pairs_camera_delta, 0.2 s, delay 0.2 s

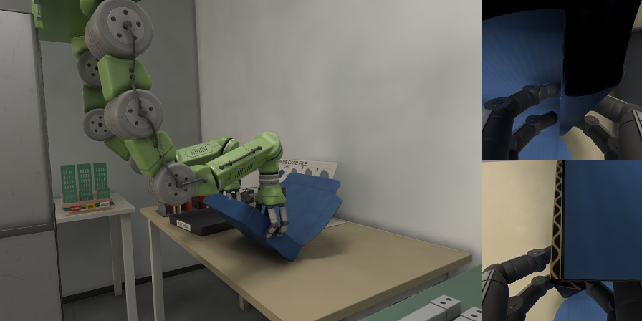R 89 215 928, 5 100 8, -48 -4 87, 8, tips 18 -8 139, 18 16 143, -18 15 142, -18 -7 143. L -41 202 1216, 4 100 8, -48 -5 87, 11, tips 18 15 143, 18 -12 142, -18 -12 142, -18 15 143. Base. Camera 388, -4 -100 -7

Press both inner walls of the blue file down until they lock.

R: position x=-11 y=+42 z=-4 rotation rx=-0.1 ry=-0.2 rz=+0.1 grip=-4 thumb thumb_x=+0 thumb_y=+1 thumb_z=-1 index index_x=+0 index_y=-3 index_z=+0 middle middle_x=+0 middle_y=-2 middle_z=+0 ring ring_x=+0 ring_y=+8 ring_z=-2 | L: position x=-10 y=+39 z=-5 rotation rx=-0.4 ry=+0.0 rz=-0.3 grip=-4 thumb thumb_x=+0 thumb_y=-3 thumb_z=-1 index index_x=+0 index_y=-1 index_z=+0 middle middle_x=+0 middle_y=+0 middle_z=+0 ring ring_x=+0 ring_y=-2 ring_z=-1 | base forward=+0 left=+0 turn_left=+0.0
